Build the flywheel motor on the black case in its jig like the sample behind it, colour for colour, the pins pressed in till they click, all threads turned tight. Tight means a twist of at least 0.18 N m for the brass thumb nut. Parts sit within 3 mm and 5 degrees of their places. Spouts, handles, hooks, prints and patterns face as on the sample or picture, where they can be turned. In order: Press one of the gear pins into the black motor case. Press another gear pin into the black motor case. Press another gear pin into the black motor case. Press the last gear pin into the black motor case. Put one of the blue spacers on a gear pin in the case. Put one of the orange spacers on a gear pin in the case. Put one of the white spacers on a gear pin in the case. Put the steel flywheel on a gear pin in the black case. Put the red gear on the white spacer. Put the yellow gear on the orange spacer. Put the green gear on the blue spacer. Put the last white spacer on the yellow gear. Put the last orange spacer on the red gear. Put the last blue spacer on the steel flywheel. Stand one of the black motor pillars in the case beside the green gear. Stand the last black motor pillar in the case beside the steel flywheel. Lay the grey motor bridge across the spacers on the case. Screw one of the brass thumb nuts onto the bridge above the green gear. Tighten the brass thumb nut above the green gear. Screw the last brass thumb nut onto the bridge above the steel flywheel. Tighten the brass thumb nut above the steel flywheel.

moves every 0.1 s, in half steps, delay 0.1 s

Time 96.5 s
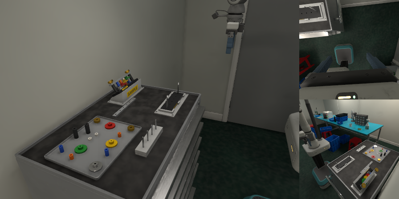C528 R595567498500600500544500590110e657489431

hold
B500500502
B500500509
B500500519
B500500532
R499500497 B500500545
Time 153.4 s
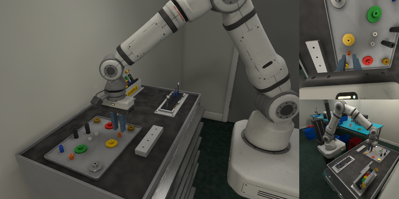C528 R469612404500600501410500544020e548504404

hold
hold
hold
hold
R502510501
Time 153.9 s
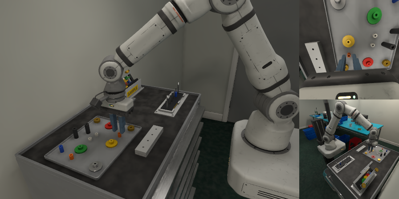C528 R469613404500600500410500544020e547505404

R501520503
R499524502
R500520500
R501512498
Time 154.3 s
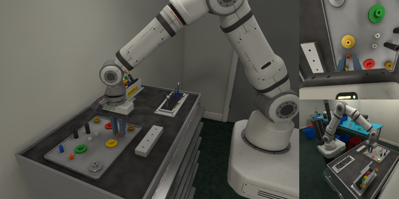C528 R469617404500600500410500544020e546506404

R500504500
hold
R500500500500500500480
hold
hold
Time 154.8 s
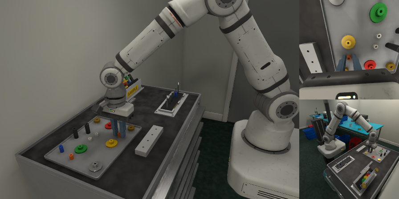C528 R469618404500600500410500544020e545506404

hold
hold
hold
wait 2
R502484501
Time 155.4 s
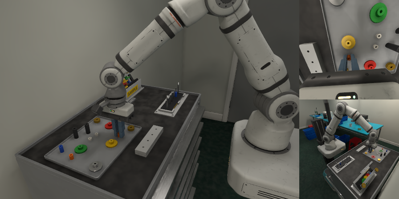C528 R469618404500600500410500544011e545506404

R505464506
R516438517
R529422534
R546428554
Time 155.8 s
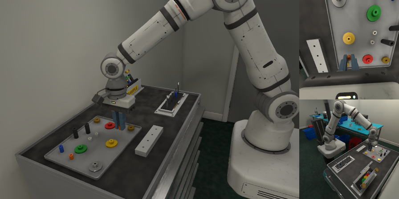C528 R471608406500600500410499544011e549503405

R560446569
R568468578
R573480583
R575488584
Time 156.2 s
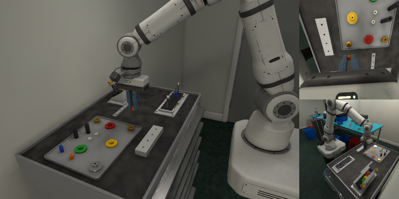C528 R484598421499600500410499544011e563496409

R573492583
R573494583
R572494585
R572494585
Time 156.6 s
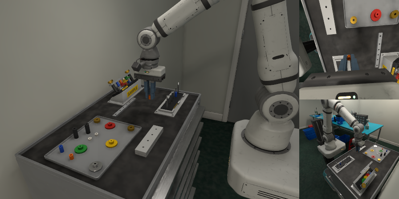C528 R500597439499600500410500544011e575492413

R572494585
R572496585
R573500583
R568510578
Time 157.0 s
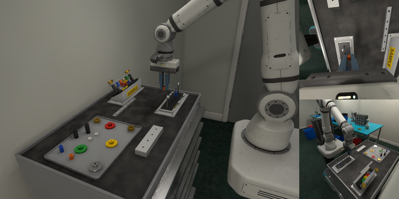C528 R515596456499600500410499544011e584490416

R558518568
R538522547
R518524524
R506516508
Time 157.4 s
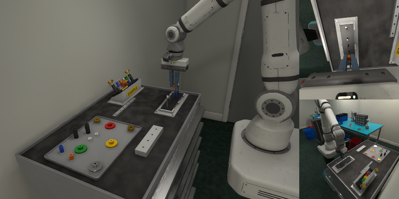C528 R526599468500600500410500544011e586490419

hold
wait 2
R498500499
R499504497
R501506498
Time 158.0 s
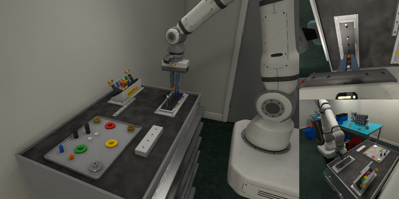C528 R526601469500600500410500544011e585490420

R501510498
R500510500
R500512500
R500512500
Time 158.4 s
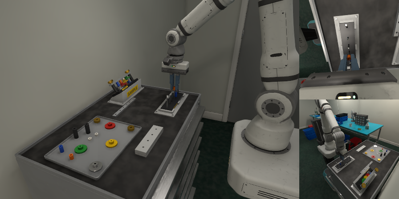C528 R526603469500600500410500544011e585490420

R500510500
R500510500
R500512500
R500512500
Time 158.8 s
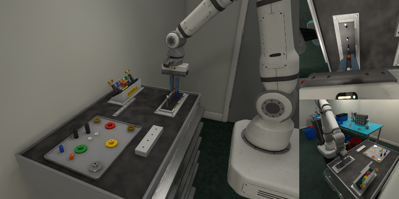C528 R526605469500600500410500544011e584491421

R500510500
R500510500
R500512500
R500512500
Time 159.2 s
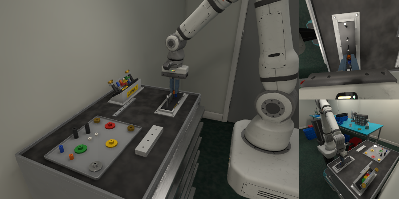C528 R526608469500600500410500544011e582491422

R500510500
R500510500
R500512500
R500512500
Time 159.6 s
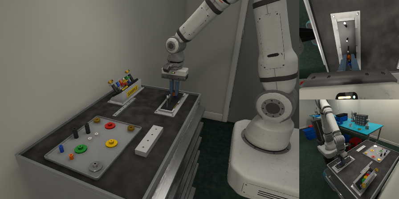C528 R526610469500600500410500544011e581492423

R500510500
R501510498
R501512498
R500512500
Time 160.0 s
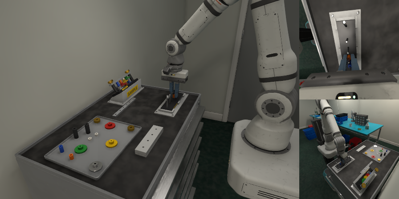C528 R526613468500600500410500544011e580492424

R500508500
R500504500
R500502500
hold
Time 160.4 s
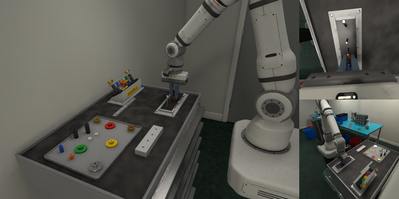C528 R526614468500600500410500544011e579493425

hold
R500502500500500500510
hold
hold
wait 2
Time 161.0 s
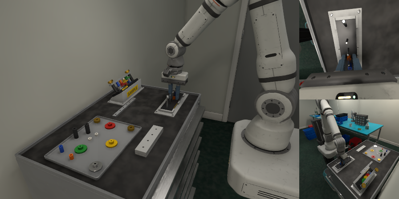C528 R526615468500600500410500544021e579493425

hold
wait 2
R500482500
R500462500
R500436500
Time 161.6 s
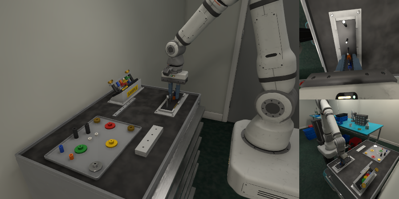C528 R526612468500600500410500544021e579492425

R495418496
R476422482
R457444464
R435474446
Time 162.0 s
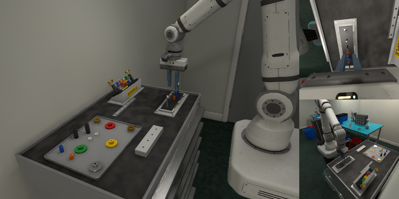C528 R523597466500600501410499544021e586490419

R421494438
R416508432
R414514432
R414514432
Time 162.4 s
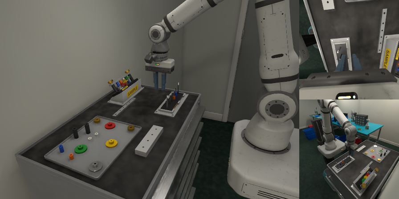C528 R507596453500600501410500544021e580491417

R414512432
R414512432
R416514432
R416514432
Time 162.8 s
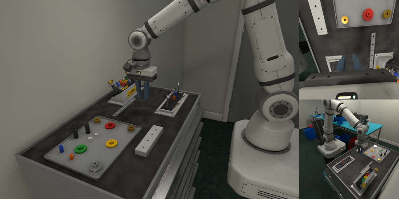C528 R488598439500600501410500544021e568495416

R416514432
R414512434
R414512434
R416514432
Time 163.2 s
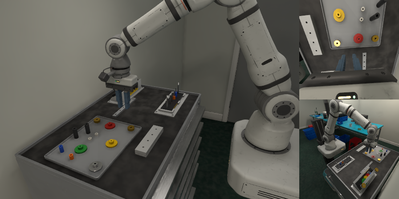C528 R470601424500600501410500544021e554501413

R418516433
R423516438
R431518445
R452516460
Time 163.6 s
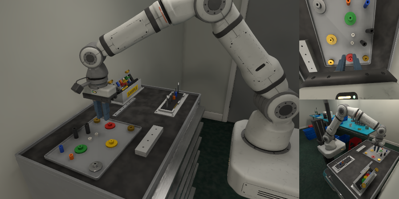C528 R453605411500600501410500544021e540510408

R474514477
R490508491
hold
hold
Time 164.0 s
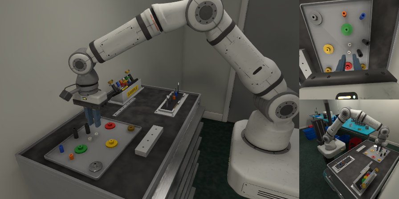C528 R447607407500600500410500544021e534516405

hold
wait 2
R499512502
R499526502
R500540500
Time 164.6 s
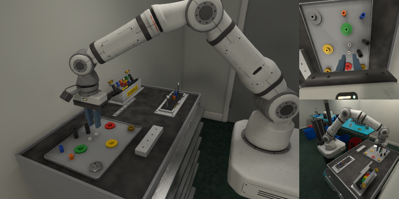C528 R447609407500600500410500544021e534516405

R500544500
R502536501
R502524501
R500512500
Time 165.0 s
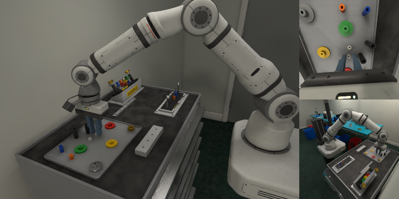C528 R447617407500600500410500544021e531518405

hold
R500500500
R500500500500500500479
hold
hold
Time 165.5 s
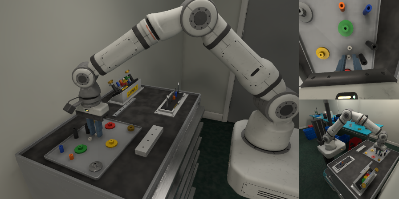C528 R447618407500600500410500544021e531519405

hold
hold
hold
R502484501
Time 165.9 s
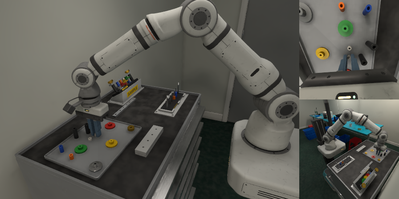C528 R447618407500600500410500544011e530519405

R506466502
R522452515
R543448530
R561452546
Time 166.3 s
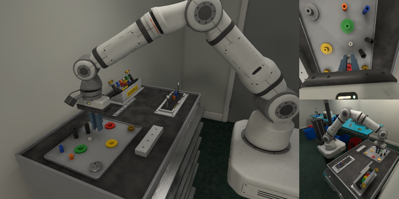C528 R450611409500600500410500544011e534516406

R575464557
R583476563
R585480564
R586482562
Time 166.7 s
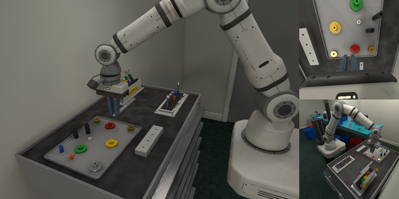C528 R466604421499600500410499544011e547505410

R586482562
R583482563
R583482563
R583484563
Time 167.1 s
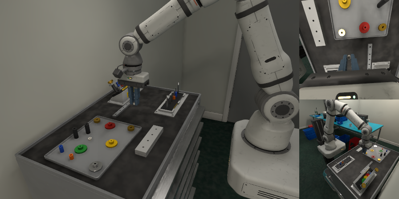C528 R485600434499600500410500544011e561497414

R586484562
R586484562
R585484564
R583488563
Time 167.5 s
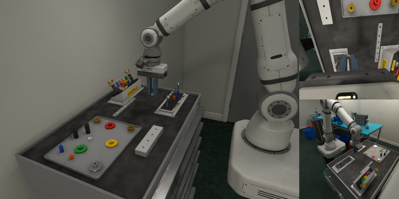C528 R503597447499600500410499544011e575492416

R583494563
R577508557
R562520549
R539526531
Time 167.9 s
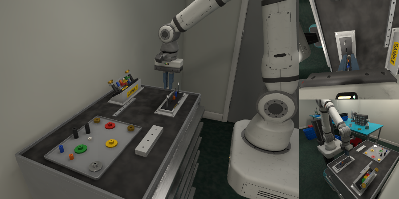C528 R520597459500600500410500544011e585490416

R517526514
R505516504
hold
hold
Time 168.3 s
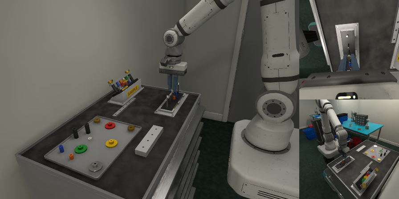C528 R524602462500600500410500544011e585490418

hold
R498500499
R498504499
R500506500
R500510500
